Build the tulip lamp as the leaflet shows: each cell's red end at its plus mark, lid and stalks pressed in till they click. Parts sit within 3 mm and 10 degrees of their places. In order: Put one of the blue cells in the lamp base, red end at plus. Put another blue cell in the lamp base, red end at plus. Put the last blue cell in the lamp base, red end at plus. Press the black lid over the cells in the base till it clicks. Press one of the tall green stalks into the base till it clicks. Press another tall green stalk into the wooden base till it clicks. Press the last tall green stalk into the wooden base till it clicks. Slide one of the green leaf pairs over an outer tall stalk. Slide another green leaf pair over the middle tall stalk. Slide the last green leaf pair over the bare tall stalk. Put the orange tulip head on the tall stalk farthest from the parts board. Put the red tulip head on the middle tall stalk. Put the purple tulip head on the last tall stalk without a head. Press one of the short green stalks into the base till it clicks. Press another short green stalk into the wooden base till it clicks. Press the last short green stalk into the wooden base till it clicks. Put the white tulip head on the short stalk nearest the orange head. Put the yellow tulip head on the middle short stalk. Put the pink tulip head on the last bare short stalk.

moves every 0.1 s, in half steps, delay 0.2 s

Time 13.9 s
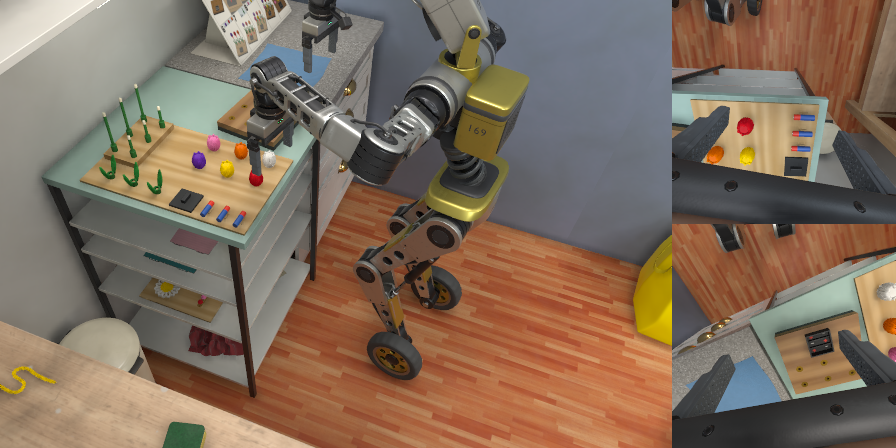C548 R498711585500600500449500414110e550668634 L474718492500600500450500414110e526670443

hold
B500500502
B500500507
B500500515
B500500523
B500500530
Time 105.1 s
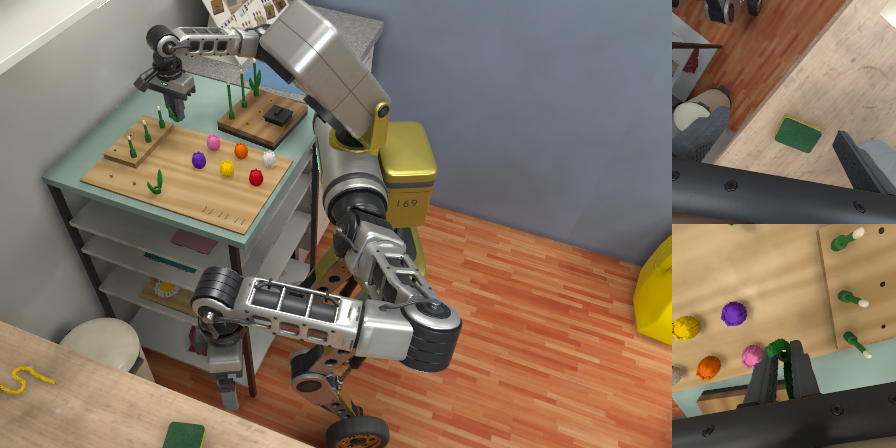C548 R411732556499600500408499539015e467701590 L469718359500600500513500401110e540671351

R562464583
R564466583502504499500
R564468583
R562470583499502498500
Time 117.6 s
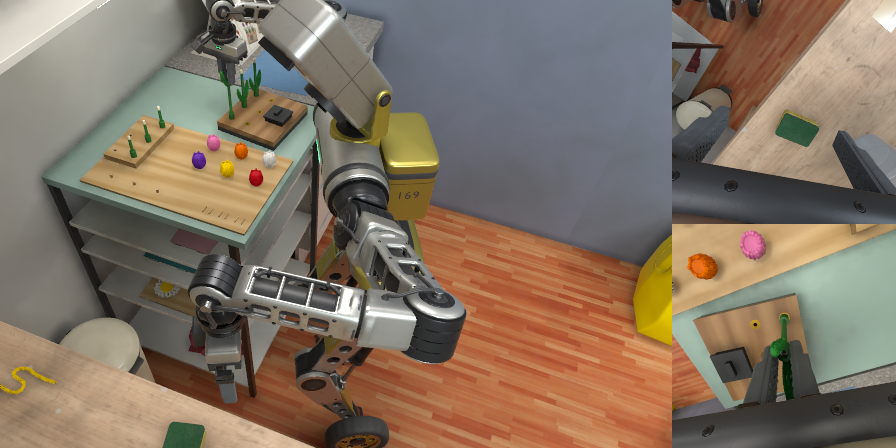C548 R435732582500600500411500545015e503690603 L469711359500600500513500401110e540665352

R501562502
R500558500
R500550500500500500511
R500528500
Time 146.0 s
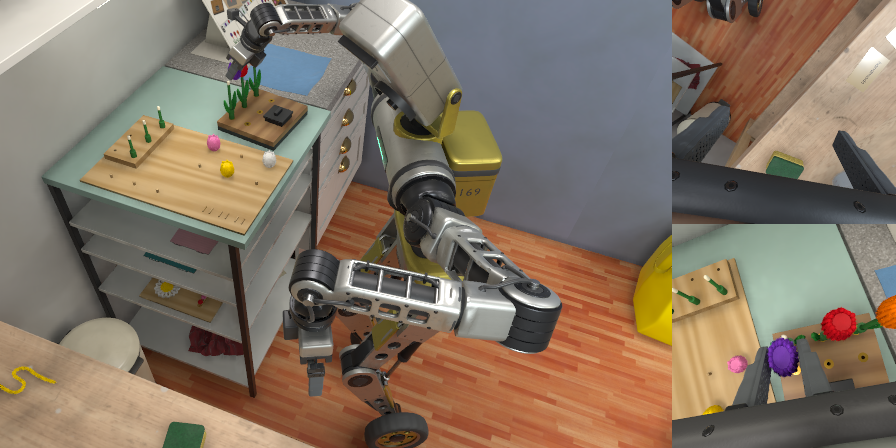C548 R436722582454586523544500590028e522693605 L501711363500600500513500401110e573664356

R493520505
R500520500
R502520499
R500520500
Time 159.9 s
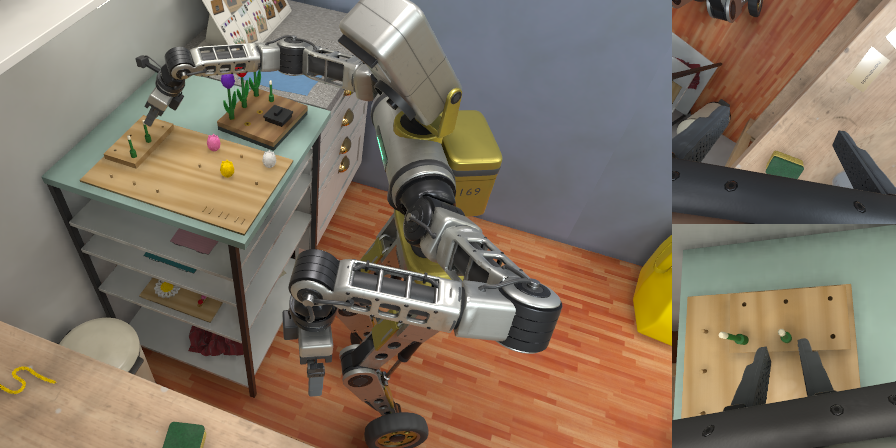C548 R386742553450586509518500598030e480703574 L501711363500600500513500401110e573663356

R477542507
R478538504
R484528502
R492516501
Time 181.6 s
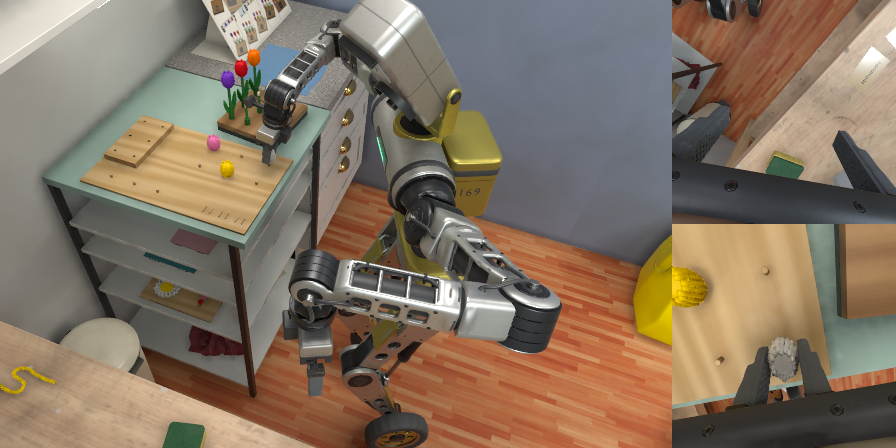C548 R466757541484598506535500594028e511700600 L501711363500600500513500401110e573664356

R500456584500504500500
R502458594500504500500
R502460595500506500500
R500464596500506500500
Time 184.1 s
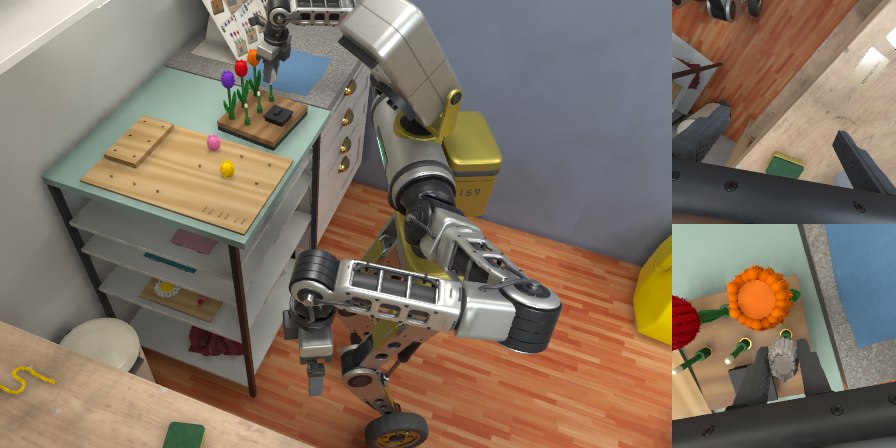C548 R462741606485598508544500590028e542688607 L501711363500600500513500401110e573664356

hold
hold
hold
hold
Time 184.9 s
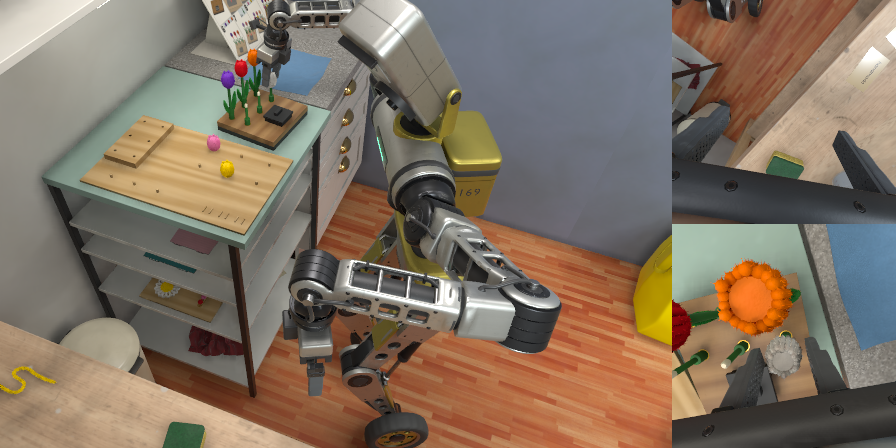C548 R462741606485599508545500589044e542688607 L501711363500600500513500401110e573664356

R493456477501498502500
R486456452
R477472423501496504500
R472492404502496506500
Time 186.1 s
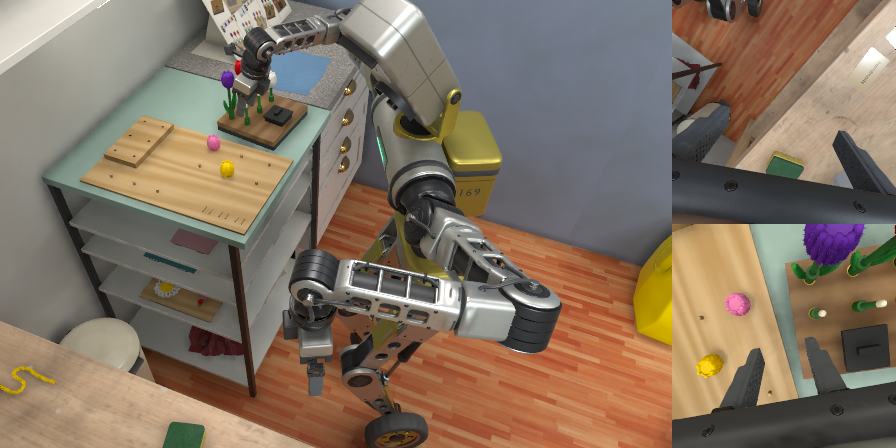C548 R446739554474596511539499592044e511696601 L501711363500600500513500401110e573664356

R474536403500496506500
R473536407500496506500
R478530425502496506500
R484522448
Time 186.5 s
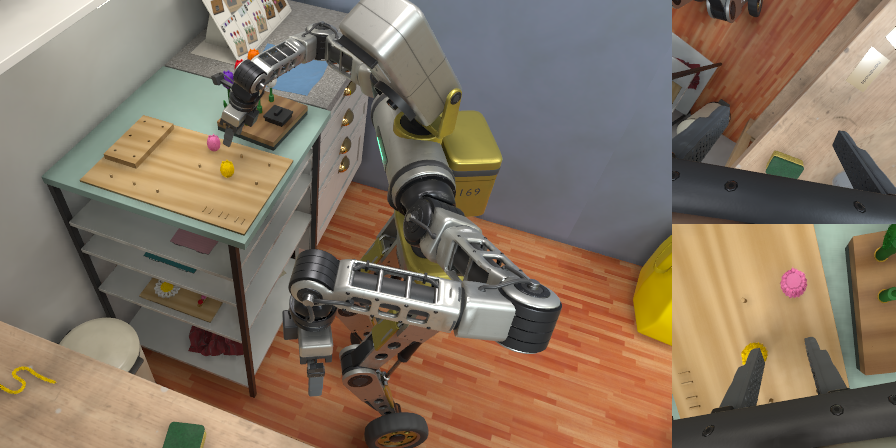C548 R440747533470595512536500593044e494702590 L501711363500600500513500401110e573664356

R492512473501498502500
hold
R500500500
hold
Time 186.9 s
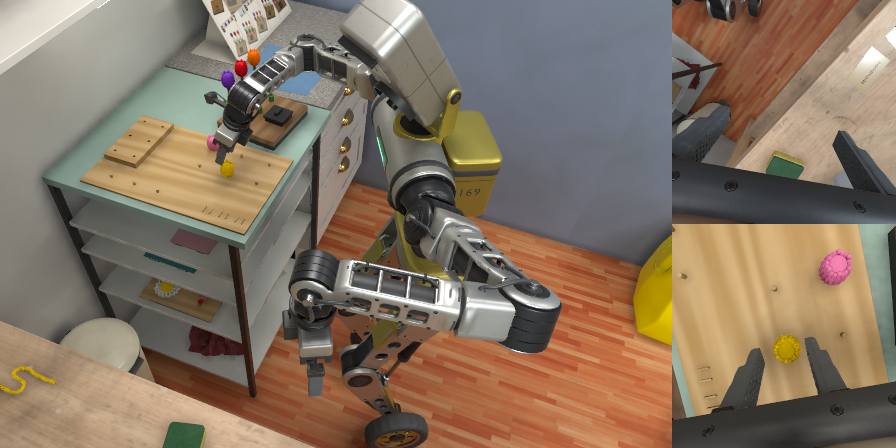C548 R438749528468594512535499594044e489705584 L501711363500600500513500401110e573664356

R500502500
R500516500
R501532502
R501544502
R500548500
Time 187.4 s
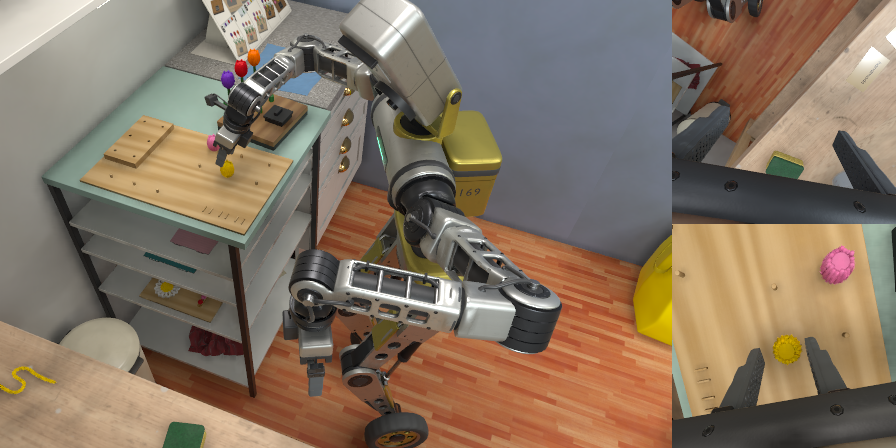C548 R438752528468594512535500594044e490706585 L501711363500600500513500401110e573664356

R500544500
R500534500
R502520499
hold
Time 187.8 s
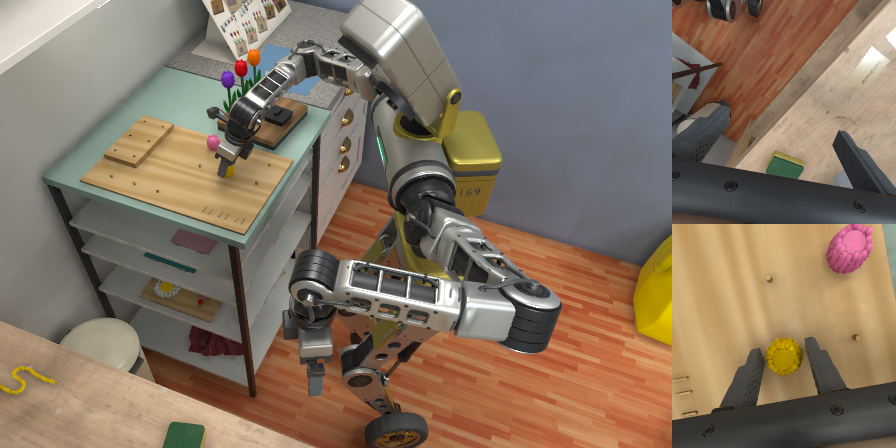C548 R438762528468594512535500594044e491710584 L501711363500600500513500401110e573664356

hold
R500498500500500500497
R500498500500500500496
hold
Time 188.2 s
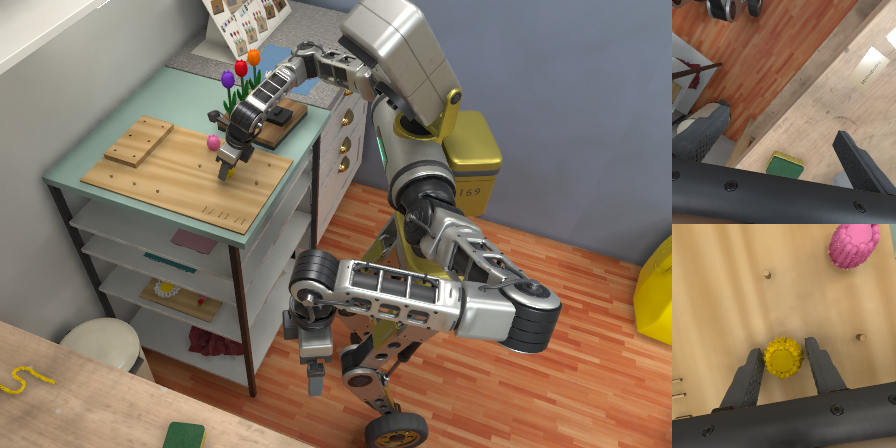C548 R439763528468594512535500594041e491710584 L501711363500600500513500401110e573664356

R500500500500500500497
hold
R500500500500500500497
hold
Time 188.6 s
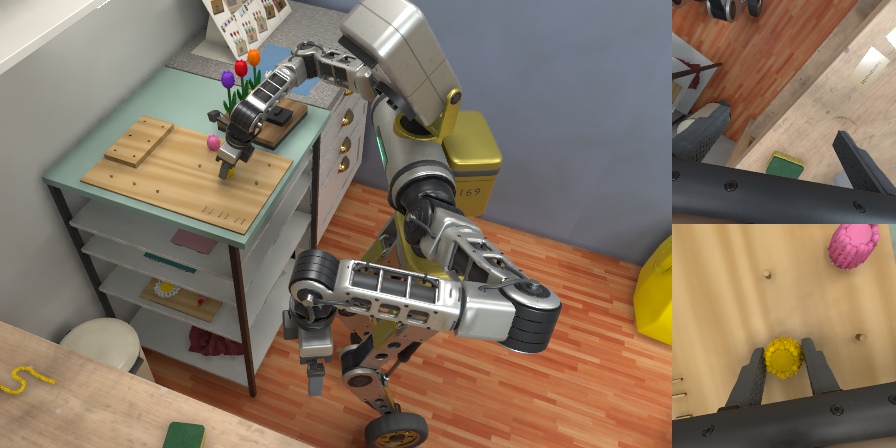C548 R438762528468594512535500594036e491710584 L501711363500600500513500401110e573664356

hold
hold
R500500500500500500497
R500500500500500500496
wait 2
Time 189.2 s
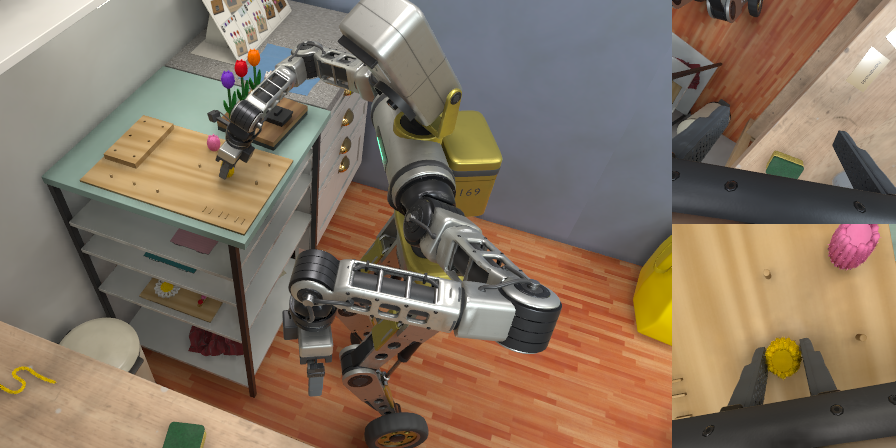C548 R439762528468594512535500594032e491710584 L501711363500600500513500401110e573664356

R500494500
R500488500500500500497e499490503
R500482500500500500496e500488504
R500478504e499486503
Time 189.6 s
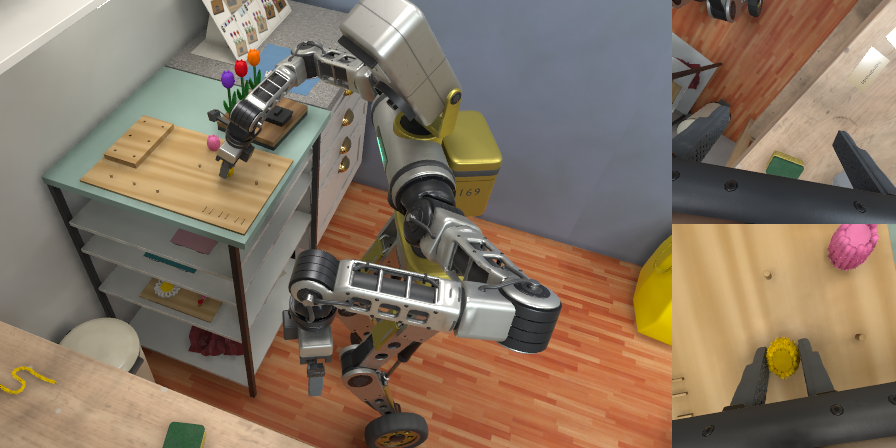C548 R439761528468594512535500594030e490709585 L501711363500600500513500401110e573664356

R505468519500502500500
R514456535
R522452558500502500500
R528454579500504500500
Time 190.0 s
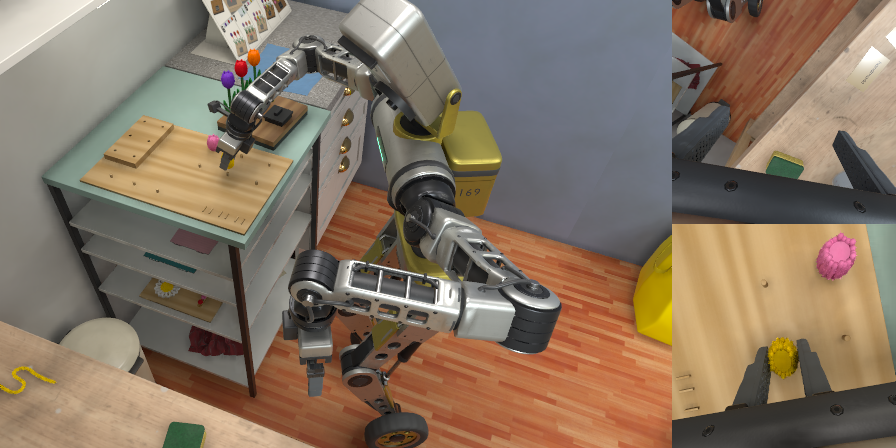C548 R441753533468594512536500593028e493705588 L501711363500600500513500401110e573664356

R532458589499506498500
R534462588
R534464588500504500500
R532466590500506500500
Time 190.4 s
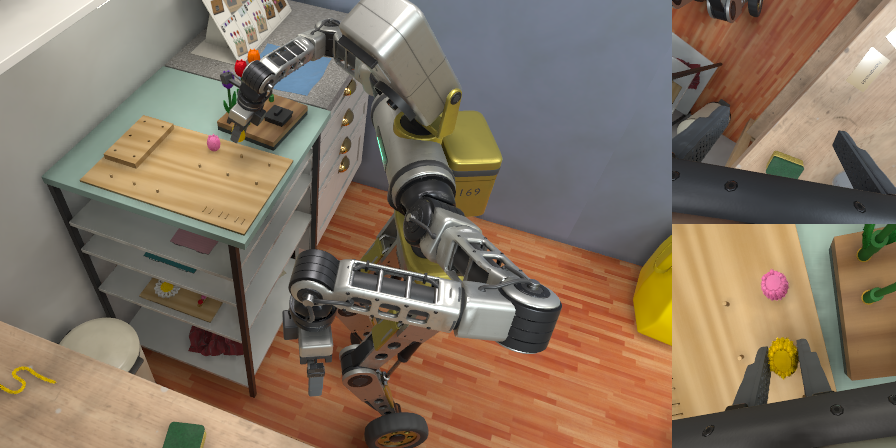C548 R448743553469594513539500592028e509698599 L501711363500600500513500401110e573664356

R533472592500506500500
R534476594500504500500
R534480594502504499500
R532484590502506499500
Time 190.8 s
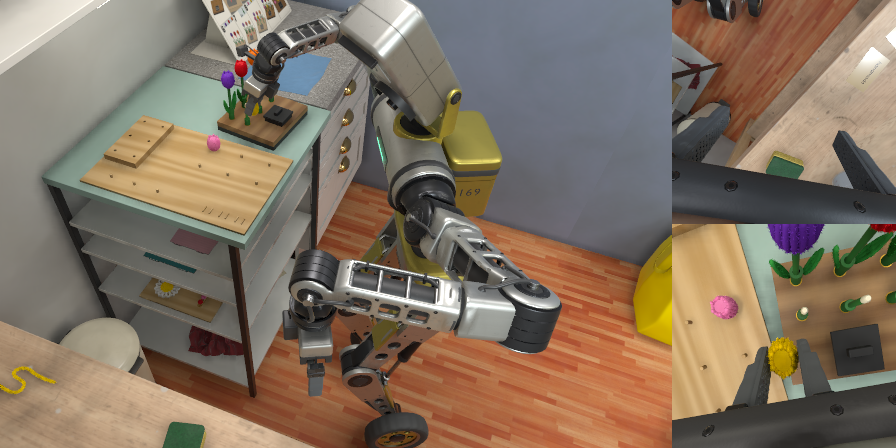C548 R454738571469594514542500591028e529692606 L501711363500600500513500401110e573664356

R527488571
R519492550500502500500
R510496526
hold
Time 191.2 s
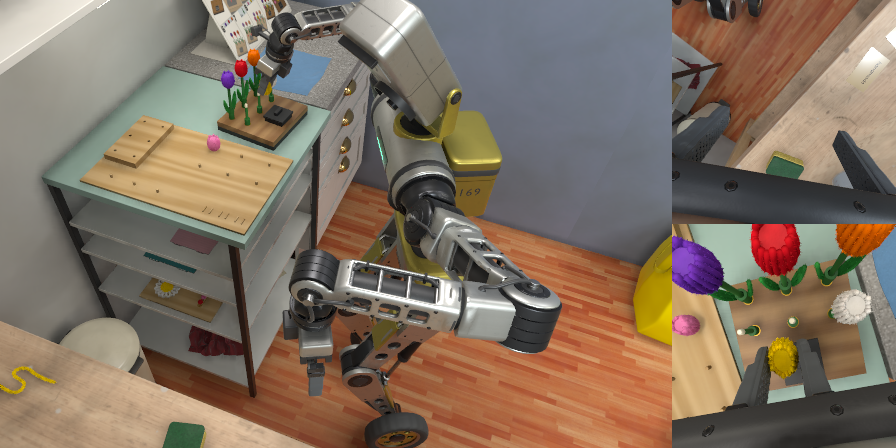C548 R461735588469594515545500590028e544687607 L501711363500600500513500401110e573664356

hold
R500500500
R496500501
R478502510
R462506519
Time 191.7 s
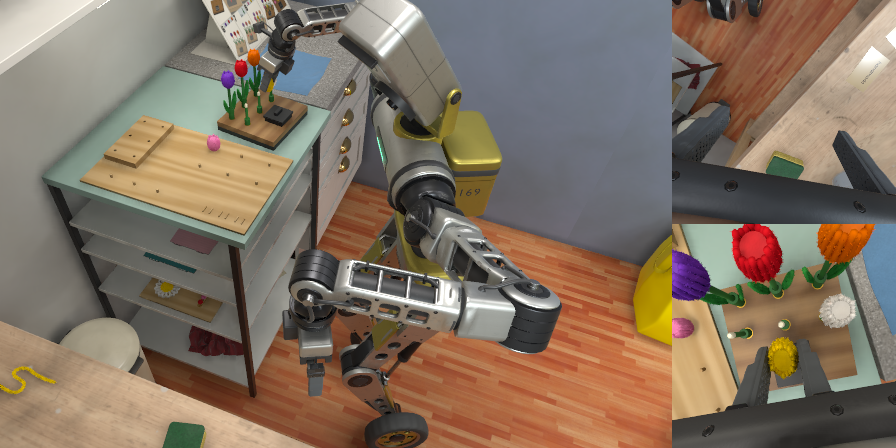C548 R461735588469594515545500590028e544687607 L501711363500600500513500401110e573664356

R466514517
R478520510
R491522504
R498522501
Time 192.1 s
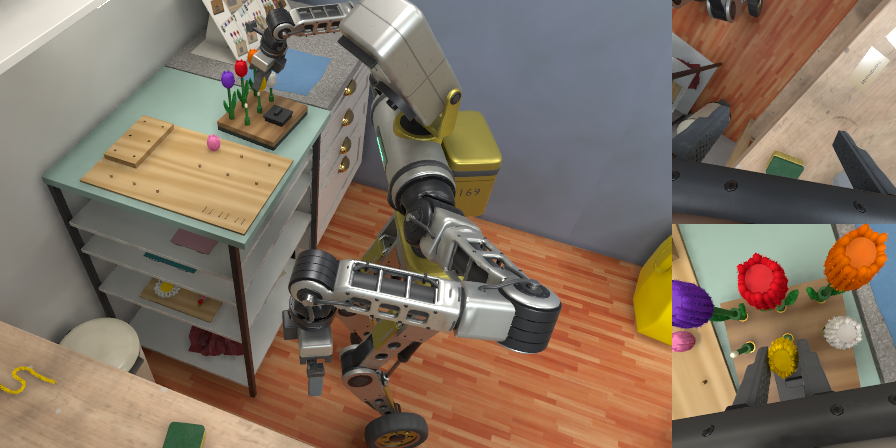C548 R454738591470594515545500589028e539688607 L501711363500600500513500401110e573664356

R500522500
R502524499500500500516
R502520499
hold
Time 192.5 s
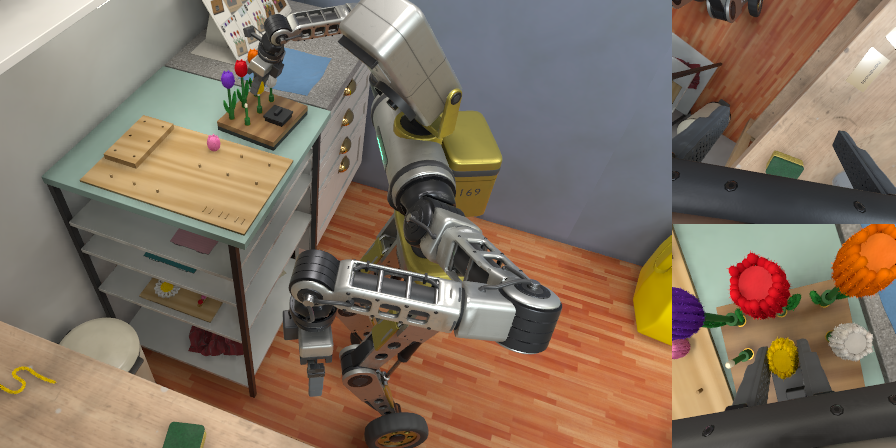C548 R454742591469594516545500590033e539688607 L501711363500600500513500401110e573664356

hold
hold
hold
R500488500
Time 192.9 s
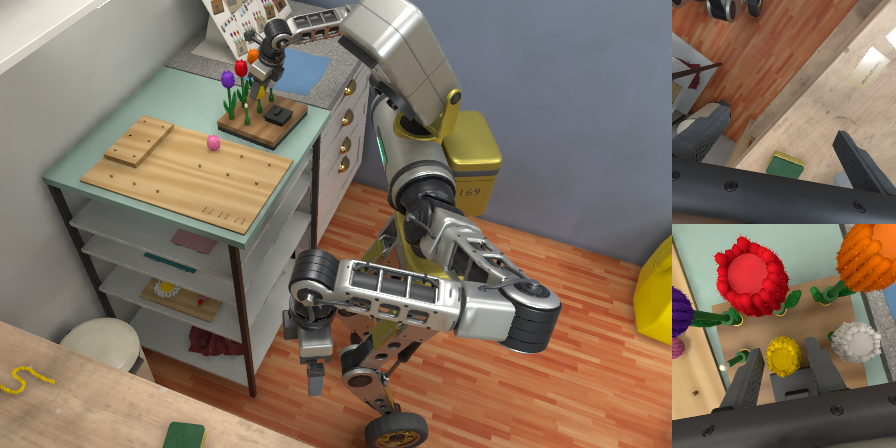C548 R454743591469594515545500590044e539688607 L501711363500600500513500401110e573664356

R500478500
R500470500
R497462499
R489444487
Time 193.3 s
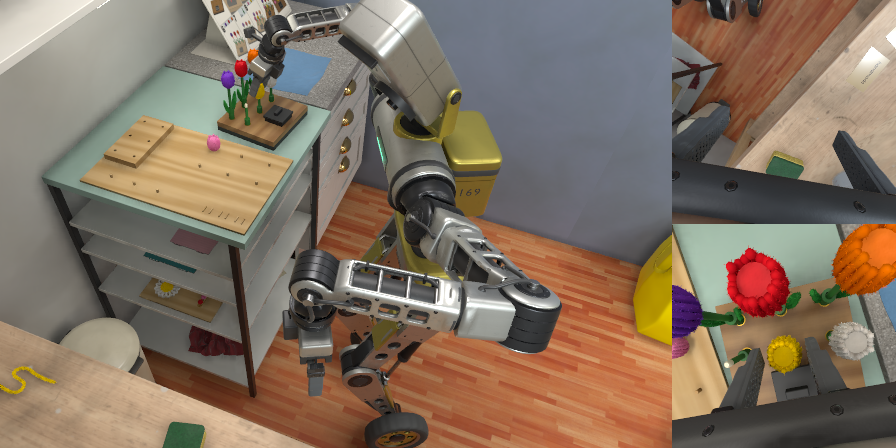C548 R454739591469594515545500590044e539688607 L501711363500600500513500401110e573664356

R479432472499498498500
R465432453499496498500
R453438439500496500500
R445446429500494500500e401512476 Le500500500
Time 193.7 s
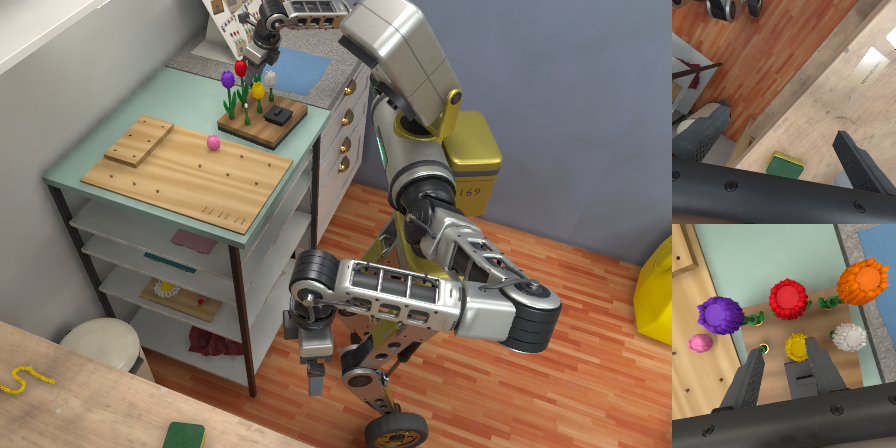C548 R448723584469594514543500590044e530691606 L501711363500600500513500401110e573664356

R444460425500494500500
R447500428503494501500
R452546437
R461576449500496500500
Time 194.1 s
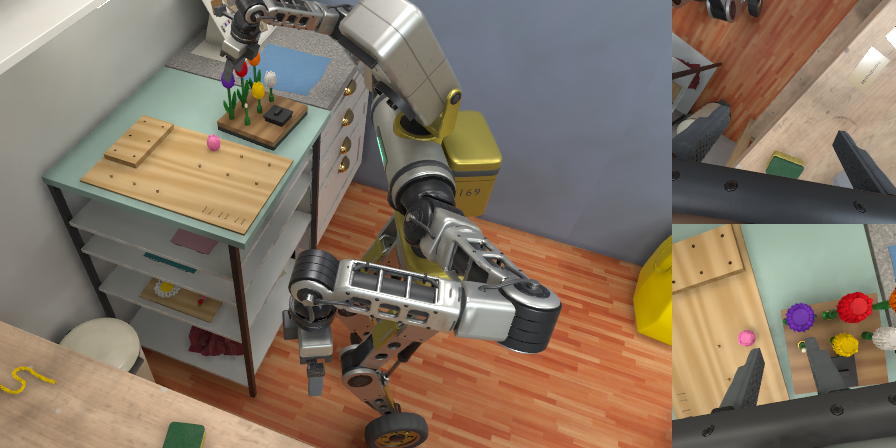C548 R436719568469594514539499592044e509693600 L501711363500600500513500401110e573664356

R468590456498496501500
R470594460498496501500
R472590461
R477574468500496500500
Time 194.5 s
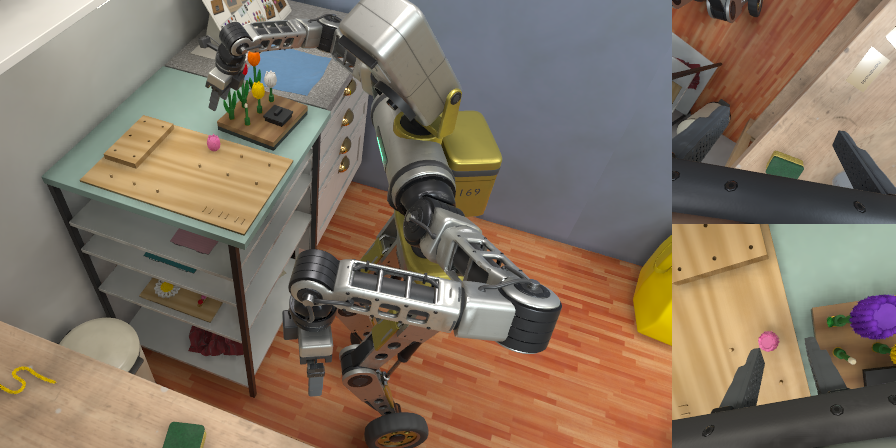C548 R428739558469594512536500593044e502699596 L501711363500600500513500401110e573664356

R485554478
R492528490
hold
hold
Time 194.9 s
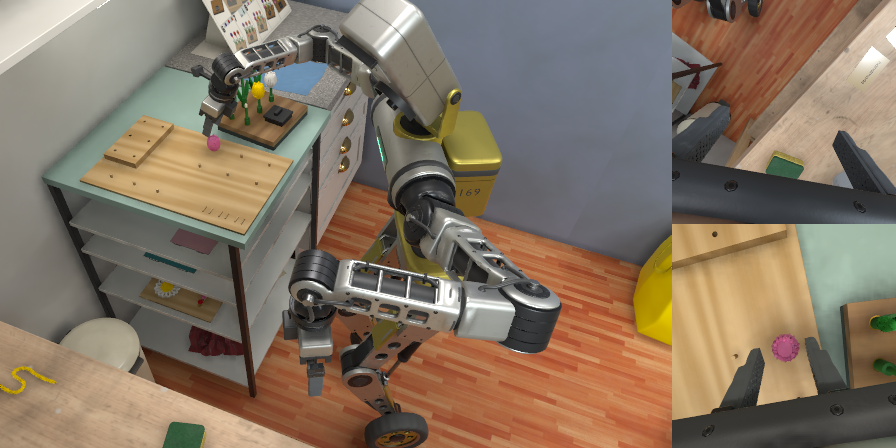C548 R425749554469594512535500594044e498703593 L501711363500600500513500401110e573664356

R502500499
R502502499
R500516500
R500532500
R500544500
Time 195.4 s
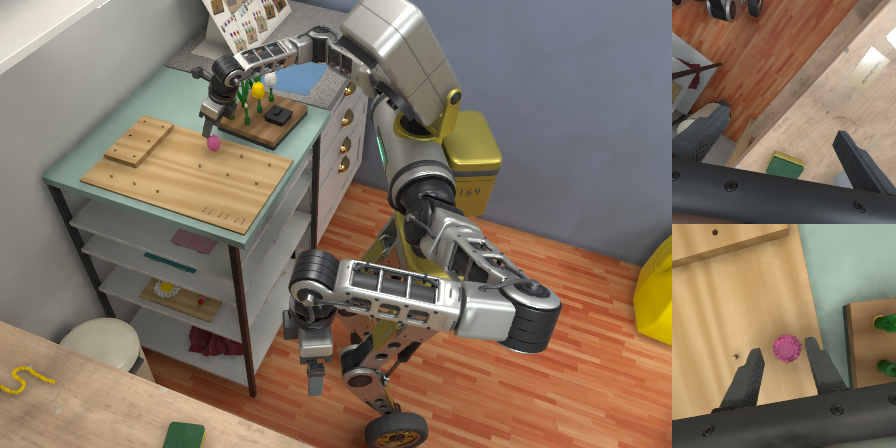C548 R425749554468594512535500594044e499704593 L501711363500600500513500401110e573664356

R500548500
R500544500
R500534500
R500518500
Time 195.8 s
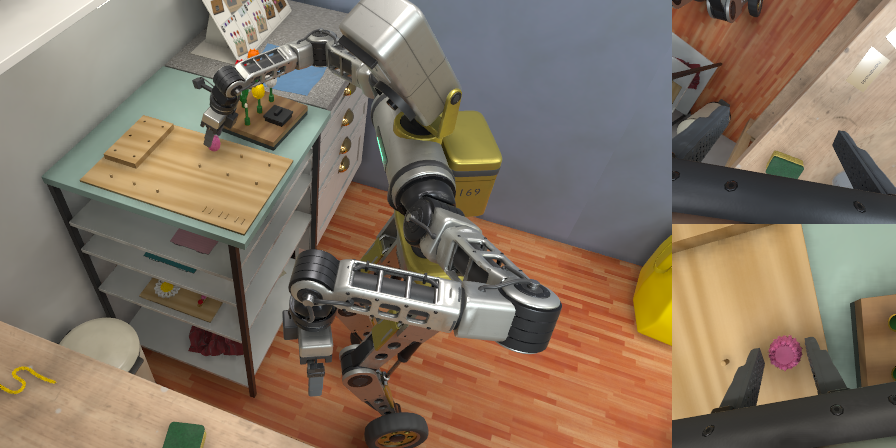C548 R425760554469594512535500594044e499707592 L501711363500600500513500401110e573664356

hold
hold
R500500500500500500497
R500500500500500500496
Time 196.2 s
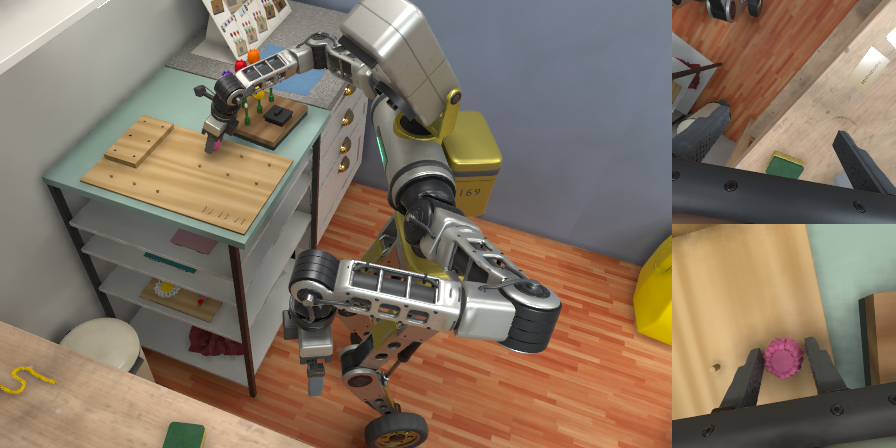C548 R425763554469594512535500594044e499707592 L501711363500600500513500401110e573664356

hold
R500500500500500500497
hold
R500500500500500500497
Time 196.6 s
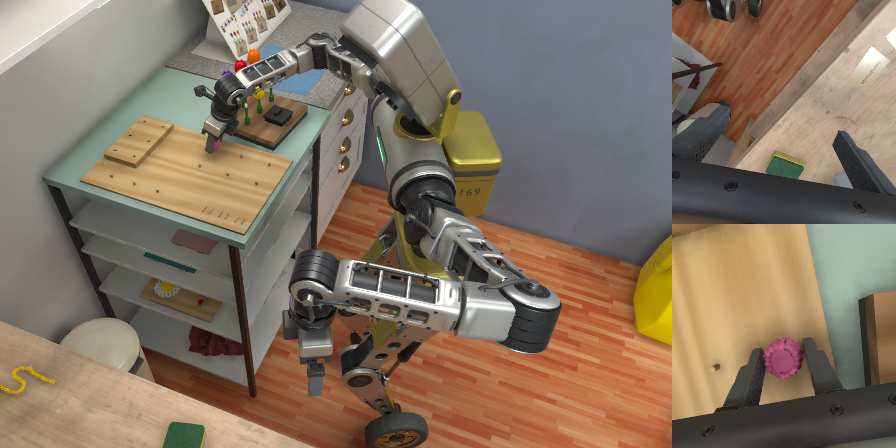C548 R425763554469594512535500594037e499707592 L501711363500600500513500401110e573664356

hold
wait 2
R500498500500500500497
R500498500500500500496
R500500500
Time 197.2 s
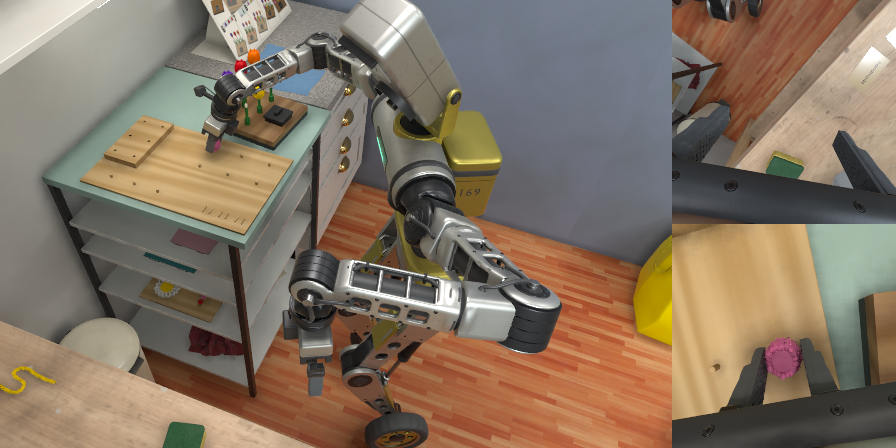C548 R425763554469594512535500594034e499707592 L501711363500600500513500401110e573664356

hold
hold
R500500500500500500497
R500496500500500500496
R500490500
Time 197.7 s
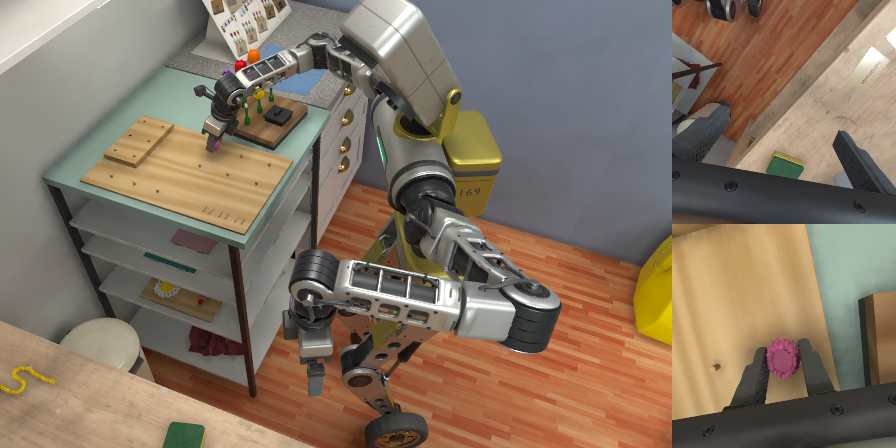C548 R425763554469594512535500594030e499707592 L501711363500600500513500401110e573664356

R500484500
R500482500
R506472504
R514458510500502500500
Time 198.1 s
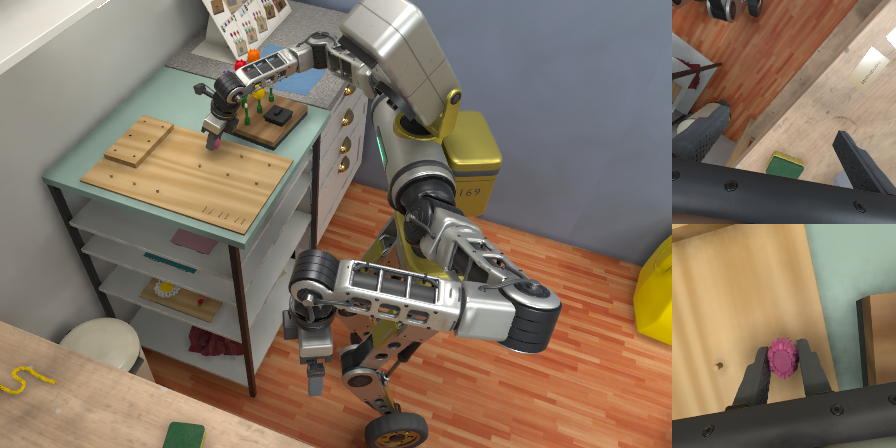C548 R425759554468594512535500594028e499707592 L501711363500600500513500401110e573664356

R529446521500504500500
R546442532500504500500
R558440540500506500500
R561442543500508500500
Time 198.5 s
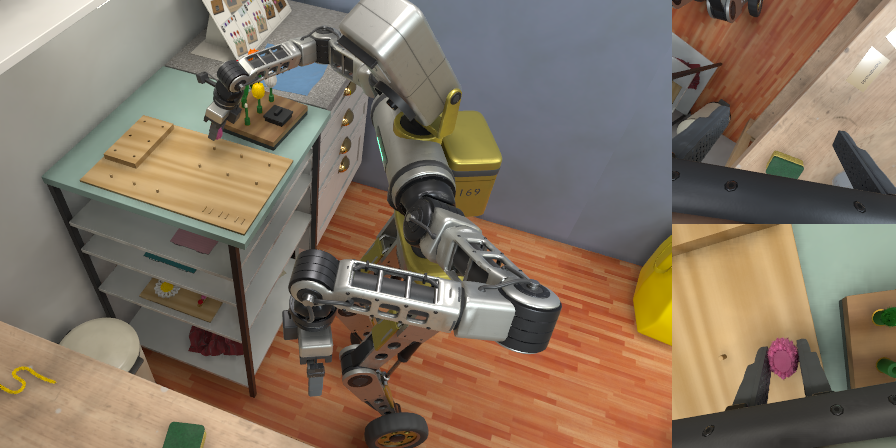C548 R432748558468594513537500593028e505702597 L501711363500600500513500401110e573664356

R564450544500508500500
R567460547499508498500
R561470543499506498500
R547482533500504500500
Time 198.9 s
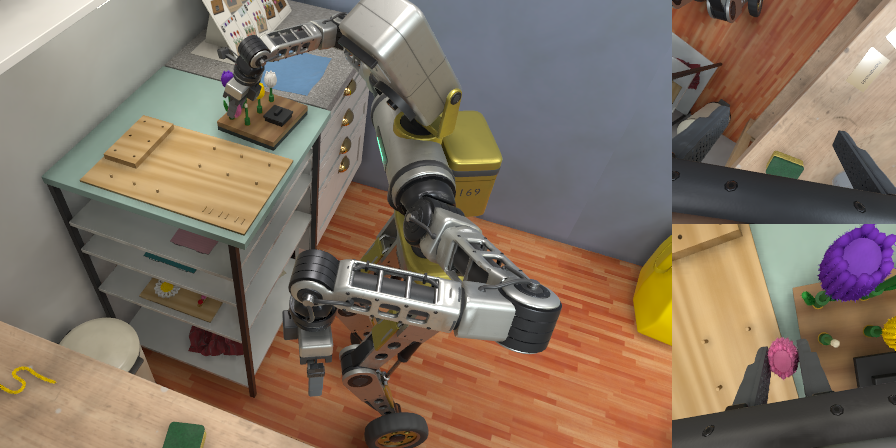C548 R446737568469594514543500590028e520695604 L501711363500600500513500401110e573664356

R529494521500504500500
R512500508
hold
R500500500
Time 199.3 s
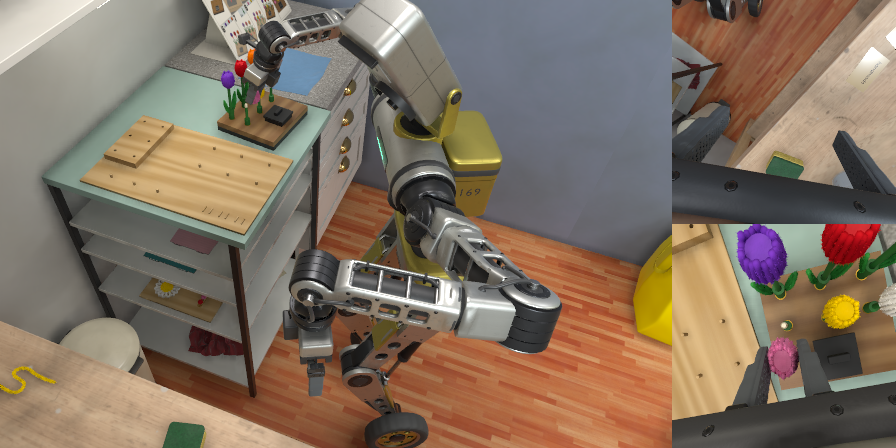C548 R454735573469594515545500589028e529691606 L501711363500600500513500401110e573664356

hold
R490500506
R468502517
R460508519
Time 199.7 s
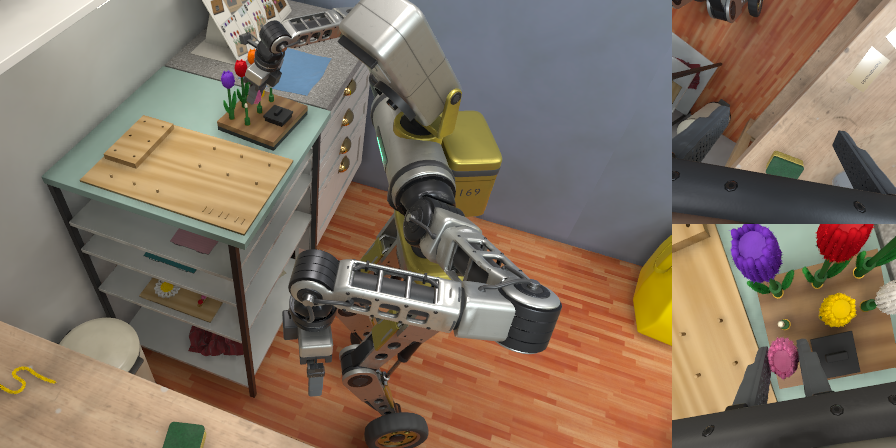C548 R453735573470594515545500589028e528692606 L501711363500600500513500401110e573664356

R471516513
R486522508
R494524502
R498522501
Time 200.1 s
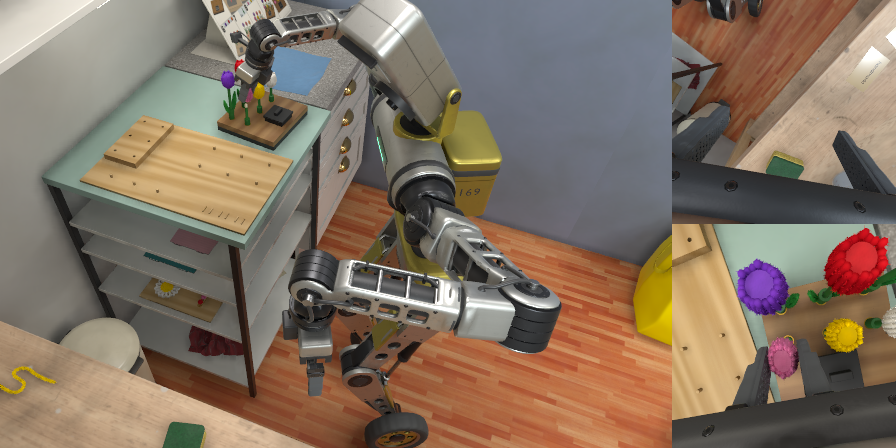C548 R447737577470594515545500589028e525693605 L501711363500600500513500401110e573664356

R500522500
R502522499500500500516
R502514499
hold
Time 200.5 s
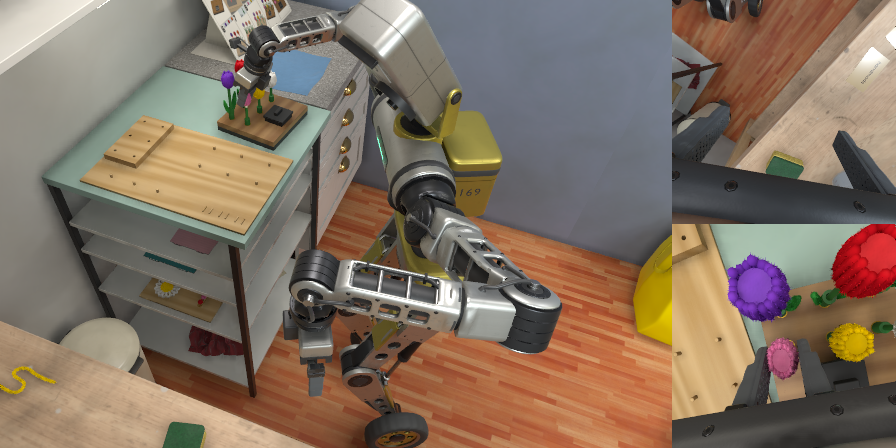C548 R446741577469594515545500589029e525693605 L501711363500600500513500401110e573664356

hold
hold
R500500500
hold
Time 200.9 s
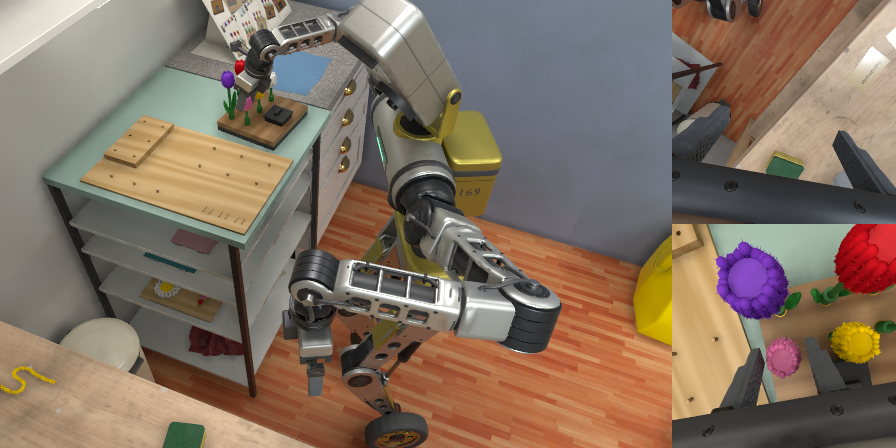C548 R446743577469594515545500589044e525694605 L501711363500600500513500401110e573664356

hold
R500490500
R500478500
R500468500
R502462499500500500503
R512456493
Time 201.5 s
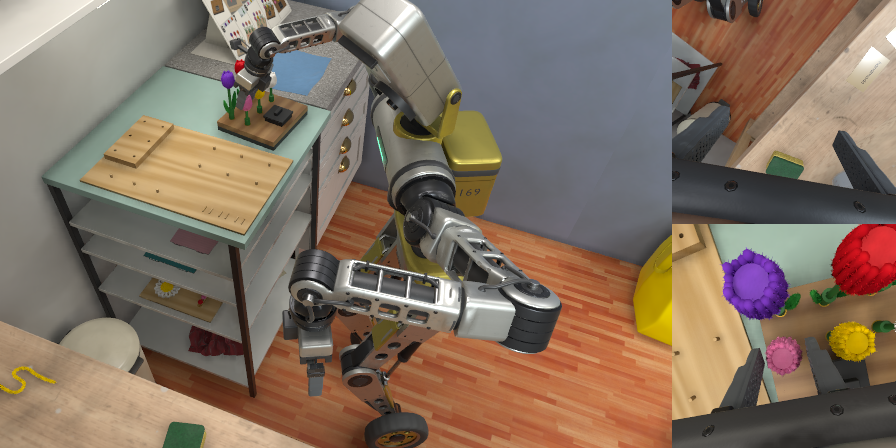C548 R446740577469594515545500589044e525693605 L501711363500600500513500401110e573664356

R525450486502500499508
R542448480
R554448473499500498505
R562454472
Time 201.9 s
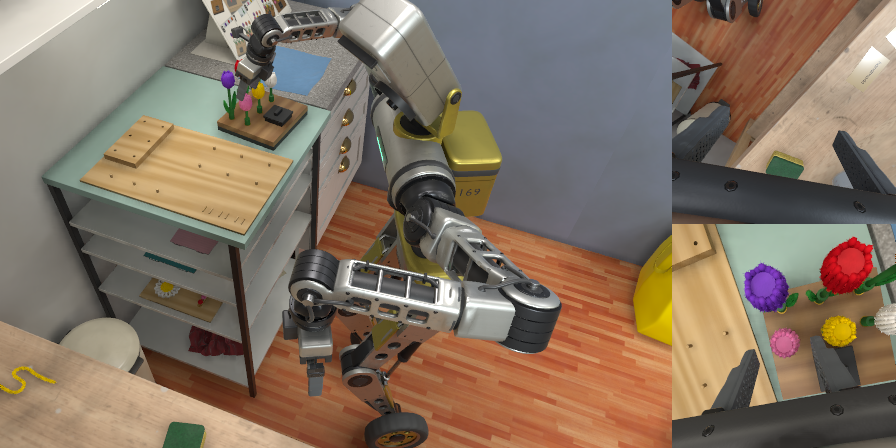C548 R452728574469594516545500589055e526692605 L501711363500600500513500401110e573664356

R560464471
R549474477500500500500
R534484483
R518492491
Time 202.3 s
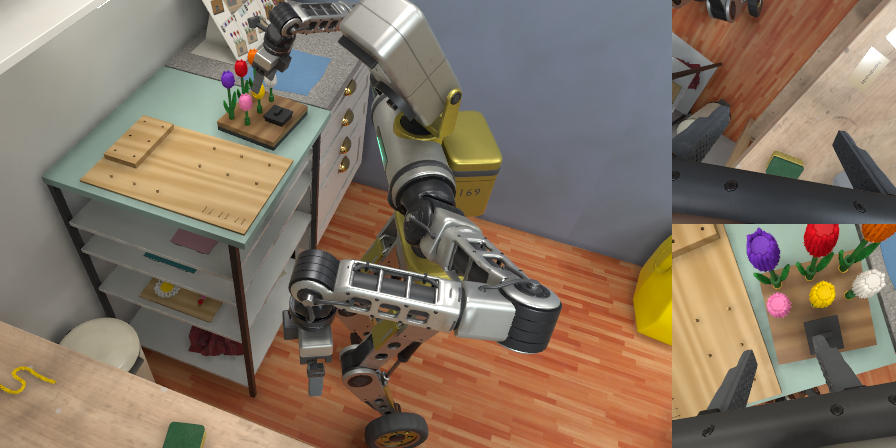C548 R464719568469594516545500589060e531690606 L501711363500600500513500401110e573664356

hold
hold
hold
hold
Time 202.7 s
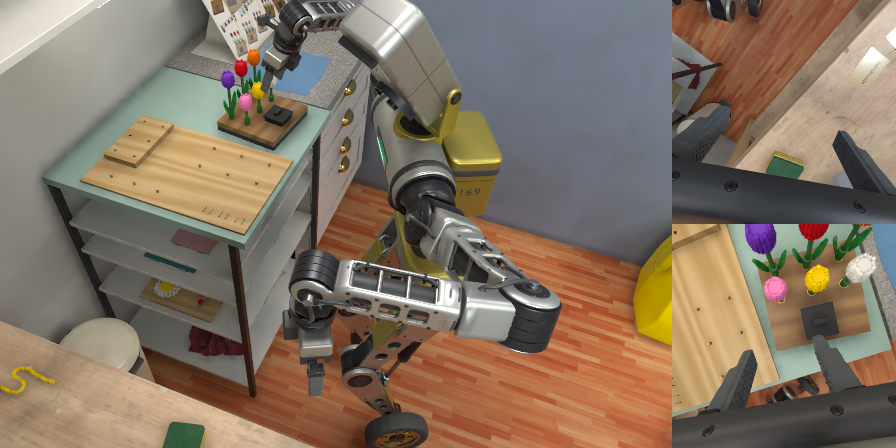C548 R466718567469594516545500589060e532690606 L501711363500600500513500401110e573664356

hold
hold
hold
hold
